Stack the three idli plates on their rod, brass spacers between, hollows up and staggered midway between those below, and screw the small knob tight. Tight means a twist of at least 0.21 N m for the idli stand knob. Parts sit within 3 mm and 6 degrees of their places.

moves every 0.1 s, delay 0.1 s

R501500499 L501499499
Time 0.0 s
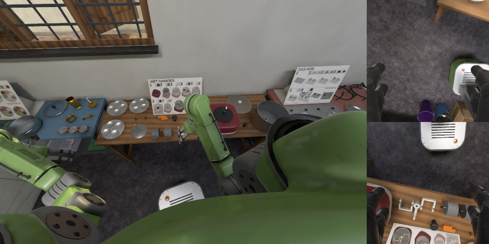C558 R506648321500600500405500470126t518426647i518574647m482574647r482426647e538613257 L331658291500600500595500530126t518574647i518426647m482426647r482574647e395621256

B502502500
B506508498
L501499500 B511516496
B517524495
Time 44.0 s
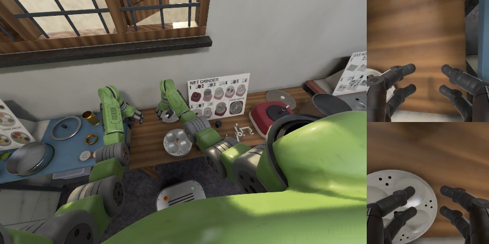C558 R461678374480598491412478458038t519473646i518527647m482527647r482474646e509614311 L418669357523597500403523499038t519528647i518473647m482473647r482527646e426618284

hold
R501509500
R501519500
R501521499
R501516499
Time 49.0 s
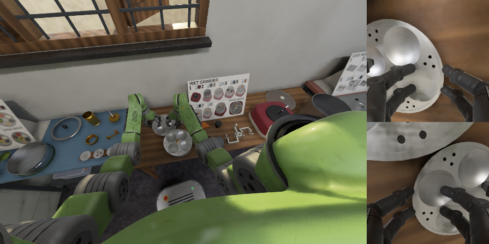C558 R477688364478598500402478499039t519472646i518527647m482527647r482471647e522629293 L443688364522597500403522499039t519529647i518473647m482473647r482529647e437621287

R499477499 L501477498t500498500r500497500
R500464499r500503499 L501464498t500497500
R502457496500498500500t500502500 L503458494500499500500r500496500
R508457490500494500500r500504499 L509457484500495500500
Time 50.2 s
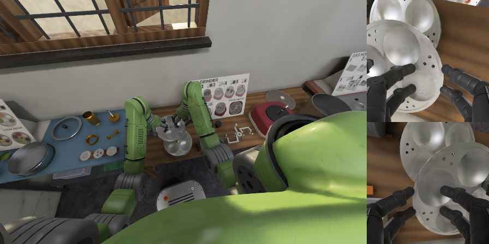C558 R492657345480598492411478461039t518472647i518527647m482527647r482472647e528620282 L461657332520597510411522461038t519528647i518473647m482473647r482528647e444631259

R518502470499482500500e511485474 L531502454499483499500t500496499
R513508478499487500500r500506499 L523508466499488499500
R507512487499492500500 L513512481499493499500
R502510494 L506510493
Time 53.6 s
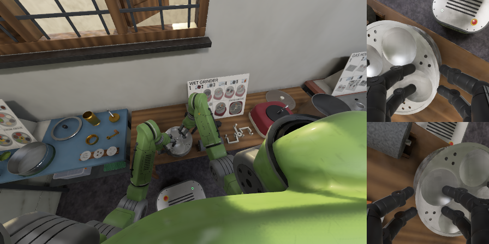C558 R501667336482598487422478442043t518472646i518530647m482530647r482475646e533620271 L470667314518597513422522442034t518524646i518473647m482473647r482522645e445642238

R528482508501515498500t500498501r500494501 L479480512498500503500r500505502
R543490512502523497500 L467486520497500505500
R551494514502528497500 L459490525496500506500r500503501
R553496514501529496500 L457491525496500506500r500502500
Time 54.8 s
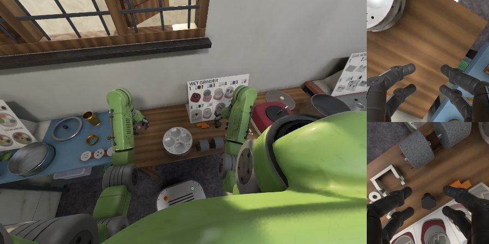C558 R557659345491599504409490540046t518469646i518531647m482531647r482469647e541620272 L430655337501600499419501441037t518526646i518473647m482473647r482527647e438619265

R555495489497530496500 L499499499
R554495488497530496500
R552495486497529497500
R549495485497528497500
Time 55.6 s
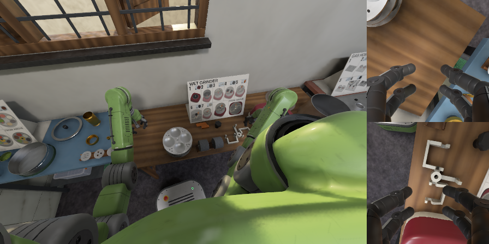C558 R596656336499600501461499592046t518469646i518531647m482531647r482469647e552618278 L428655337500600500419500441037t518526646i518473647m482473647r482527647e437619266

R500499499500501499500
R499499499
hold
hold
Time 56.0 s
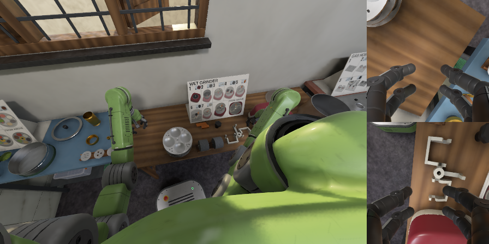C558 R598655335500600500465500594046t518469646i518531647m482531647r482469647e553618278 L428655337500600500419500441037t518526646i518473647m482473647r482527647e437619266

hold
B500498500
B499493500
B497486500
L502499499 B495478500
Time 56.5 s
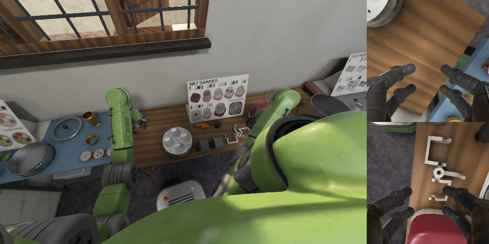C558 R598655335500600500465500594046t518469646i518531647m482531647r482469647e555618278 L429655338501600500419501441037t518526646i518473647m482473647r482527647e440619266

B494470500
B493462500
B491456500
B490450500
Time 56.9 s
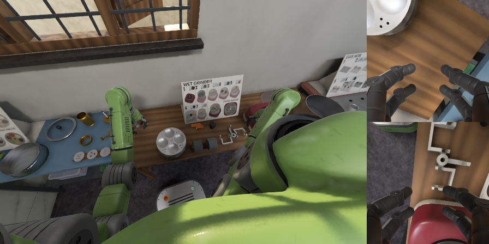C558 R598655335500600500465500594046t518469646i518531647m482531647r482469647e553618279 L429655337501600500419501441037t518526646i518473647m482473647r482527647e438619266

B490446501
B489442501
B488438500
B487436500
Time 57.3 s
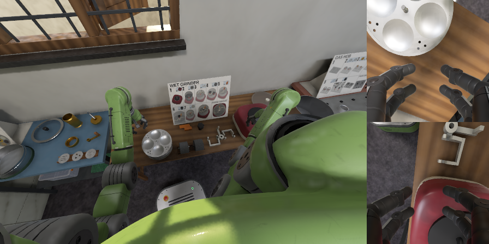C558 R598655335500600500465500594046t518469647i518531647m482531647r482469647e553618278 L429655337501600500419500441037t518526646i518473647m482473647r482527647e438619266

B487435500
B487435500
B488435500
B488437501
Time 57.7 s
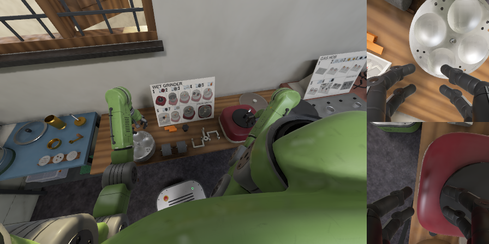C558 R598655335500600500465500594046t518469646i518531647m482531647r482469647e552618278 L428654337500600500419500441037t518526646i518473647m482473647r482527647e437619266

B488440501
B489444500
B490448500
B491454500
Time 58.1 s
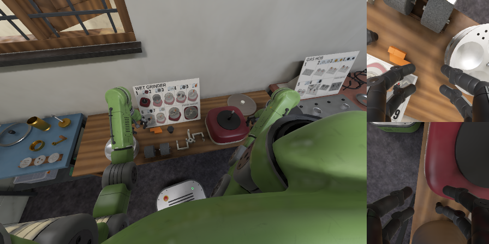C558 R598655335500600500465500594046t518469647i518531647m482531647r482469647e552618278 L428655337500600500419500441037t518526646i518473647m482473647r482527647e437619266

B492460500
B494467500
B495474500
B496482500
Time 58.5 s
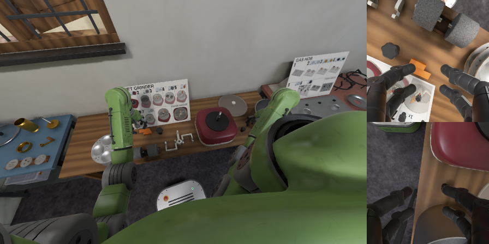C558 R597655335500600500465500594046t518469647i518531647m482531647r482469647e551618278 L428654337500600500419500441037t518526646i518473647m482473647r482527647e436619266

B498490500
hold
hold
hold
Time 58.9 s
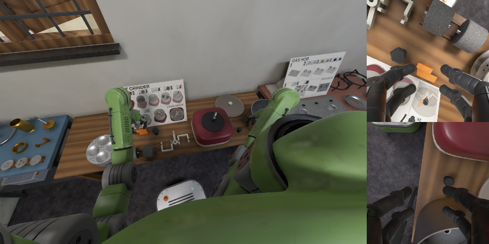C558 R597655335500600500465500594046t518469646i518531647m482531647r482469647e551618278 L428654337500600500419500441037t518526646i518473647m482473647r482527647e436619266

hold
hold
R501508505
R500517512e502506507
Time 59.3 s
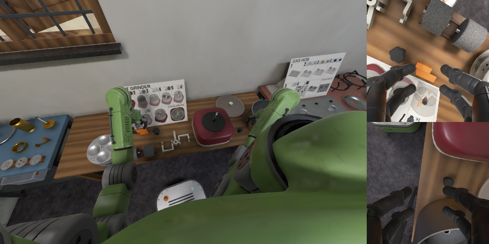C558 R598655336500600500465500594046t518469647i518531647m482531647r482469647e553618279 L428655337500600500419500441037t518526646i518473647m482473647r482527647e438619266

R498526520
R498530524
R499532525
R499531524
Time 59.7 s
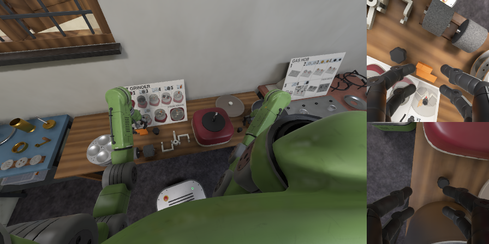C558 R598665343499600499465500594046t518469646i518531647m482531647r482469647e554622283 L428655337500600500419500441037t518526646i518473647m482473647r482527647e437619266

R499526520
R499519515
R499510507
hold
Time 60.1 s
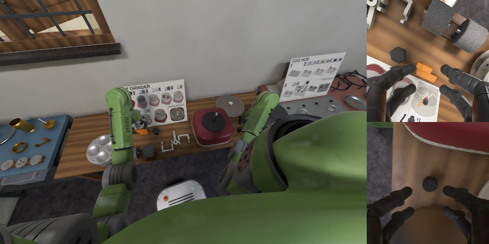C558 R598677352499600499465500594046t518469647i518531647m482531647r482469647e556626288 L428655337500600500419500441037t518526646i518473647m482473647r482527647e437619266

hold
hold
R499508499
R499518499
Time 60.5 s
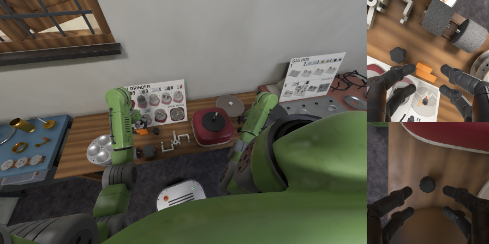C558 R598677352500600500465500594046t518469647i518531647m482531647r482469647e556626288 L428655337500600500419500441037t518526646i518473647m482473647r482527647e437619266

R498521499
R499518499
R499510499
hold
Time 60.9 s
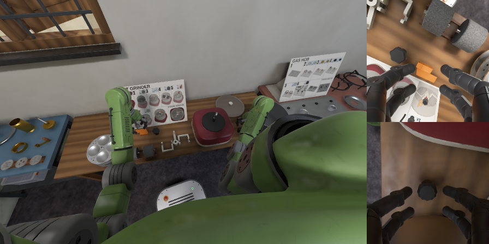C558 R597685352500600500465500594046t518469647i518531647m482531647r482469647e556628288 L428655337500600500419500441037t518526646i518473647m482473647r482527647e437619266

R500499499
hold
Rt500503500i500497500m500497500r500503500
Rt500508500i500491500m500492500r500508500
Rt500512500i500488500m500488500r500512500
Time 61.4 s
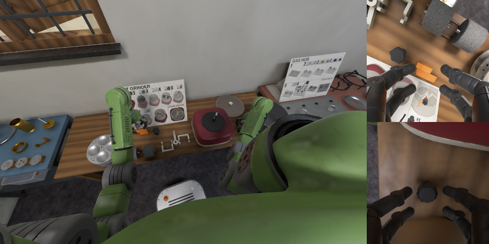C558 R597686352500600500465500594043t518471647i518529647m482530647r482471647e556629288 L428655337500600500419500441037t518526646i518473647m482473647r482527647e437619266

R499499498t500502499i500496499m500496499r500504499
Rt500508498i500488497m500488497r500512497
Rt500513495i500481492m500482493r500518493
R500496499t500516494i500477491m500479492r500521492
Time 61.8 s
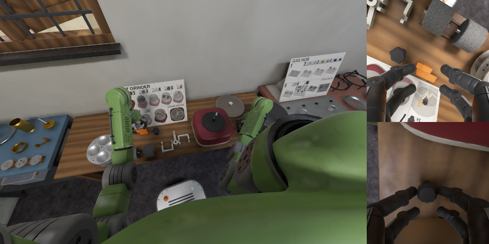C558 R597686352500600500465500594028t518477646i518521646m482520646r482480645e555629287 L428655337500600500419500441037t518526646i518473647m482473647r482527647e437619266

R500485497m500487494r500513494
R500472493t500517494i500477491m500492497r500507497
R499460483t500516495m500493498r500507498
R499454472
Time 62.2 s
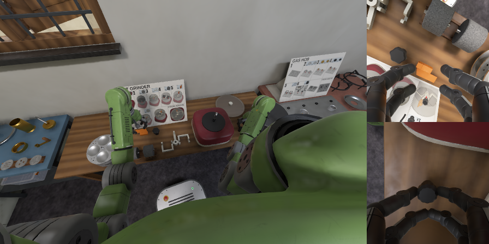C558 R597681351500600500465500594025t518479646i518520646m482506641r482494640e555628286 L428655337500600500419500441037t518526646i518473647m482473647r482527647e437619266

R500450467
R501451467
R501459472
R500469479
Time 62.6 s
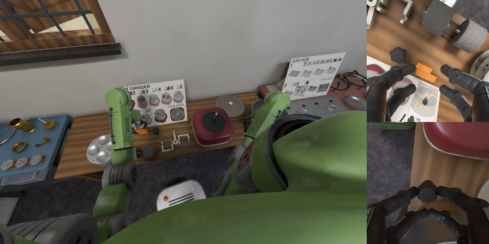C558 R598661340500600501465499594025t518479646i518520646m482506642r482494642e553622280 L428655337500600500419500441037t518526646i518473647m482473647r482527647e437619266

R500482488
hold
hold
hold
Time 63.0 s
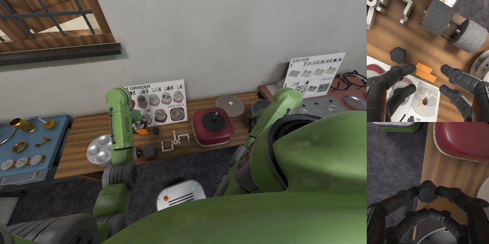C558 R598653334500600501465499594025t518479646i518520646m482506642r482494642e552617277 L428655337500600500419500441037t518526646i518473647m482473647r482527647e437619266

hold
B501505500
B502513500
B504523500
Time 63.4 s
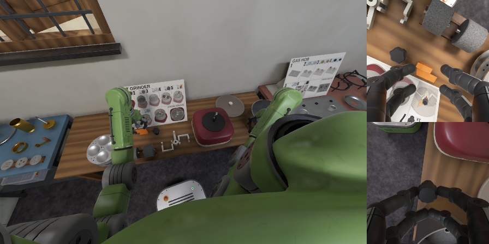C558 R597653334500600500465500594025t518479646i518520646m482506642r482494642e551616277 L428655337500600500419500441037t518526646i518473647m482473647r482527647e437619266

B506532499
B508541499
B510549499
B511556500
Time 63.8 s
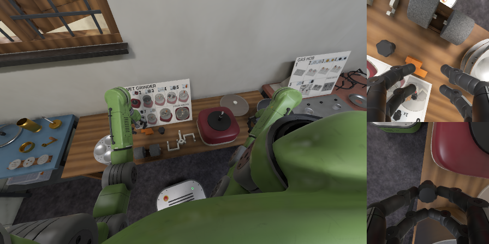C558 R597653334500600500465500594025t518479646i518520646m482506642r482494642e550616277 L427655337500600500419500441037t518526646i518473647m482473647r482527647e436619266

B512562499
B513566499
B513569499
B514571499
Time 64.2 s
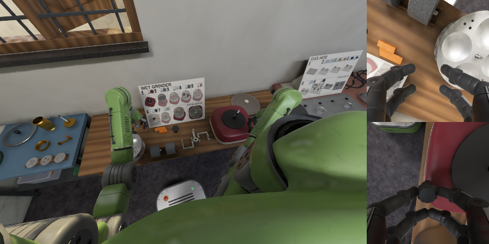C558 R597653334500600500465500594025t518479646i518520646m482506642r482494642e548616277 L428655337500600500419500441037t518526646i518473647m482473647r482527647e433619265

B514572499
B514571499
B513569499
B513565499
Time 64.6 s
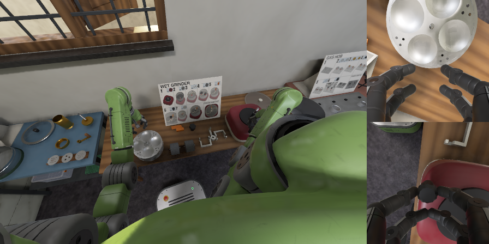C558 R598653334500600500465500594025t518479646i518520646m482506642r482494642e552616277 L428655337501600500419500441037t518526646i518473647m482473647r482527647e438619266

B512560499
B510554499
Rt500517494i500477492 B509548499
B508540499
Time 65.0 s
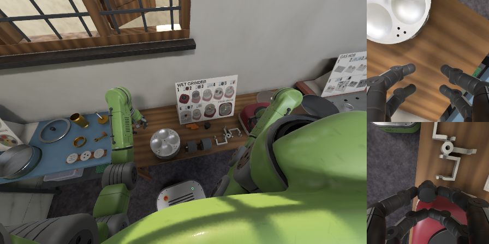C558 R598653334500600500465500594025t518479646i518520646m482506642r482494642e553616277 L429655337501600500419501441037t518526646i518473647m482473647r482527647e438619266

B506531500
B504521500
Rt500515494i500478492m500494497r500505497 B502511500
R503501499t500514495i500479493m500495498r500504498
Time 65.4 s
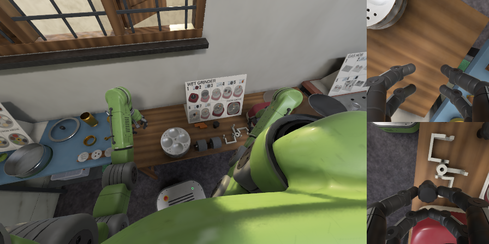C558 R598653334500600500465500594025t518480646i518521646m482506642r482494642e554616278 L429655337501600500419501441037t518526646i518473647m482473647r482527647e439619266

Ri500480493m500496498
Rt500513495
Rr500503499
hold
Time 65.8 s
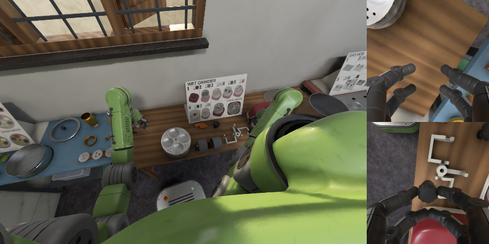C558 R597653334500600500465500594026t518480646i518521647m482506642r482494642e551616277 L428654337500600500419500441037t518526646i518473647m482473647r482527647e437619266

hold
R489499503500488500500e495494498 Le500501501
R479500507500475500500
R468500512500463499500
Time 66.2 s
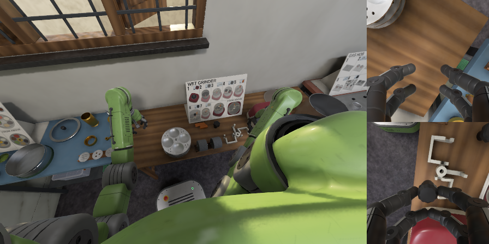C558 R596653335500600500460500592026t518480646i518521647m482506642r482494642e552616277 L428655337500600500419500441037t518526646i518473647m482473647r482527647e438620266

R461500514501456500500
R458499516501452500500
R458499514500452500500
R458499512500452500500
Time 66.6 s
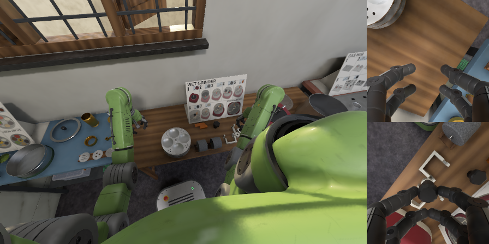C558 R580654342500600501411500546026t518480646i518521647m482506642r482494642e545614276 L428655337500600500419500441037t518526646i518473647m482473647r482527647e437620266

R459500509500451501500
R459500507500451501500e491501498
R460499505500452501500e492503499
R459500504500452501500e492503499
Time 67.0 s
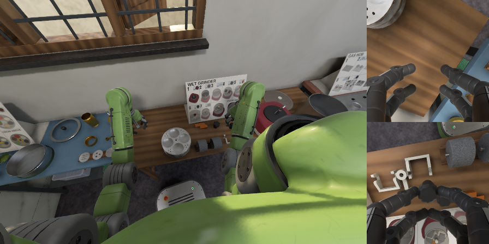C558 R565654345500600500401500487026t518480646i518521647m482506642r482494642e542613275 L429655337500600500419500441037t518526646i518473647m482473647r482527647e438620266

R460499503500451501500e492501498
R460500500500451501500e493501497
R461499498501451501500e493501495
R461500495501452501500e493502495
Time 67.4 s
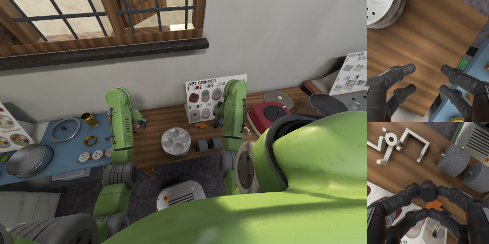C558 R546654347500600500439500421026t518480646i518521647m482506642r482494642e538613273 L429655337500600500419500441037t518526646i518473647m482473647r482527647e438620266

R461500494500451500500e494503496
R461500492500451500500e494501496
R461500491500451501500e495500496
R462500488500452501500e495500494
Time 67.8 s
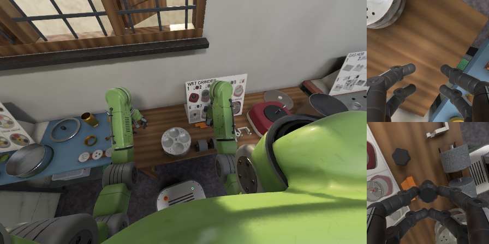C558 R532654345500600500496500400026t518480646i518521647m482506642r482494642e536613272 L429655337500600500419500441037t518526646i518473647m482473647r482527647e438620266

R463500486500452501500e496502494
R463499484500451501500e496501494
R462499483500451501500e496501495
R463500481500451501500e497501494
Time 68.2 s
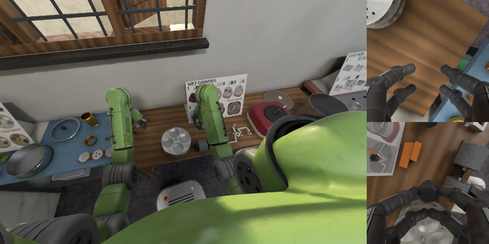C558 R515654340500600500568500427026t518480646i518521647m482506642r482494642e534614268 L429655337500600500419500441037t518526646i518473647m482473647r482527647e438620266

R463500479500452501500e497502495
R464500476500452500500e498501494
R464500474500452500500e498501494
R465500473500452501500e498500495
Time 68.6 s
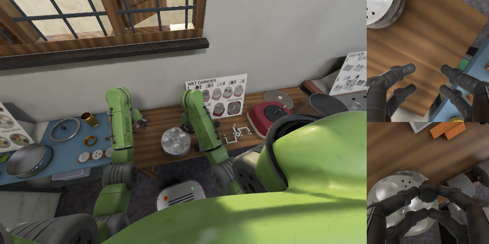C558 R501654332501600500598499478026t518480646i518521647m482506642r482494642e533614266 L429655337500600500419500441037t518526646i518473647m482473647r482527647e438620266

R466500474499454501500e498501497
R473503479499463501500e498501499
R481506485499475501500e498502499
R491505492500487501500e499502499
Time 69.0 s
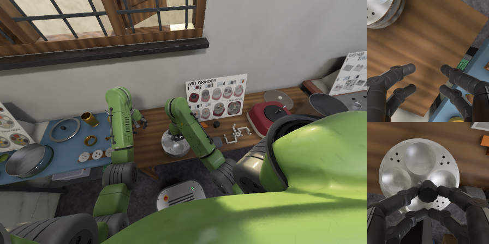C558 R488655323501600500592499540026t518480646i518521647m482506642r482494642e532614264 L429654337500600500419500441037t518526646i518473647m482473647r482527647e438620266

Re500501500
hold
R501499499
hold
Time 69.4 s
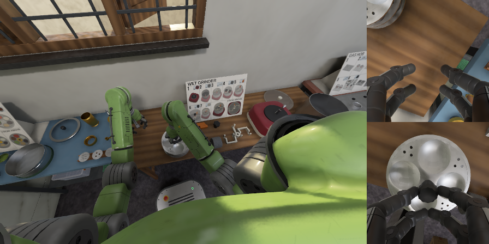C558 R485656321500600500586500550026t518480646i518521647m482506642r482494642e532615264 L429654337501600500419500441037t518526646i518473647m482473647r482527647e438619266

R501503499
R501506500
R501508500
R501507500
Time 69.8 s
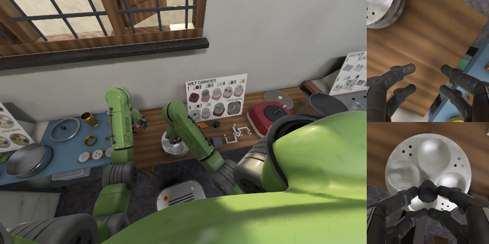C558 R485658321500600500587500550026t518480646i518521647m482506642r482494642e533616264 L429654337501600500419500441037t518526646i518473647m482473647r482527647e438620266

hold
R500501499500500500500
hold
hold
R500501499t500516493i500475490m500492496r500508496
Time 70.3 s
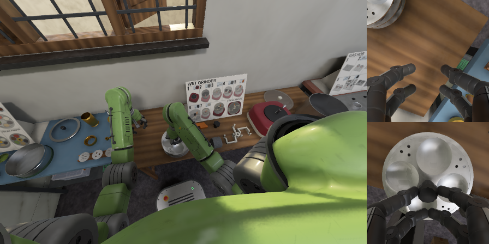C558 R485660321500600500587500550026t518480646i518521647m482506642r482494642e533617264 L429654337501600500419500441037t518526646i518473647m482473647r482527647e438620266

R500502499t500525488i500463481m500480488r500520488
R501503499t500530484i500457475m500475483r500525483
R500503499500504500500t500531484i500455474m500474483r500526483
R497504498500523500500
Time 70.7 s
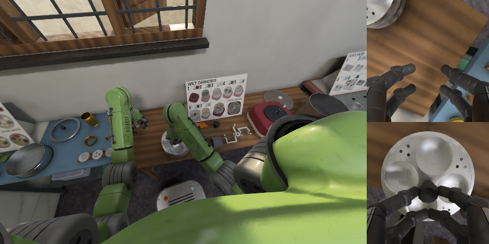C558 R485661321500600500587500550024t518481646i518521647m482505641r482495641e533617263 L429654337501600500419500441037t518526646i518473647m482473647r482527647e438620266

R493504497500545500500i500455473
R491503497500557500500
R491502498500559500500e495506505
R491502500500559500500e495502505
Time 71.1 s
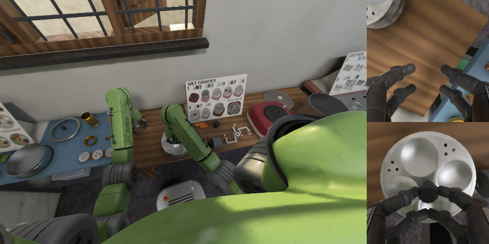C558 R483662321500600500599500490024t518481646i518521646m482505641r482495641e531621265 L428654338500600500419500441037t518526646i518473647m482473647r482527647e438620266

R491502502500560500500e494501506
R491502503500560501500e494502507
R492502505500560501500e494502507
R494502506499560501500e494503507
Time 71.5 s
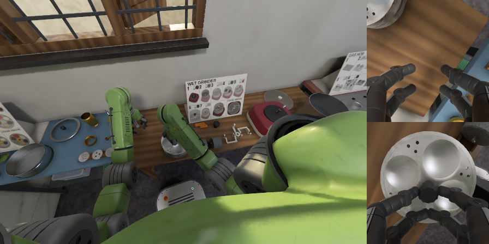C558 R479662322500600500558500419024t518481646i518521646m482505641r482495641e529621267 L428654338500600500419500441037t518526646i518473647m482473647r482527647e438619266

R496502507499560501500e494502507
R499502508500559500500e496502506
R501502508500560500500
R503502508500560500500e498502505
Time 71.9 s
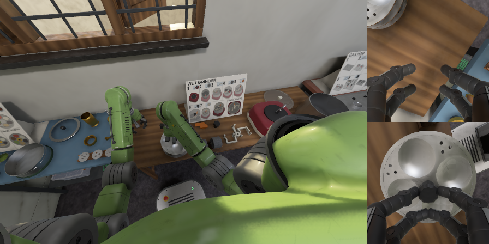C558 R478661326500600500478500402024t518481646i518521646m482505641r482495641e527621270 L428654338500600500419500441037t518526646i518473647m482473647r482527647e438619266

R504502508500560500500e499500503
R506502507501559500500e500501502
R508502506501560500500e502502501
R509502504501560500500e503501499
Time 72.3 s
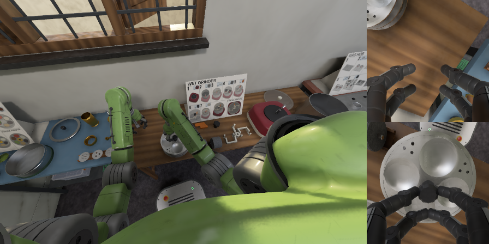C558 R480662329500600500412500452024t518481646i518521646m482505641r482495641e526622272 L429654338501600500419500441037t518526646i518473647m482473647r482527647e438619267

R510502502500560500500e504501498
R511502500500559500500e504502496
R511502499500560500500e505502495
R510502496500560499500e506501494
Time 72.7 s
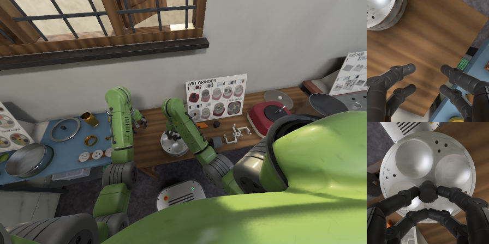C558 R484662330500600500406500534024t518481646i518521646m482505641r482495641e528622271 L429654338501600500419500441037t518526646i518473647m482473647r482527647e438620267

R509502494500560499500e506500493
R508502492500560499500e506501492
R507502491500560499500e505504493
R506502490500560499500e504507494
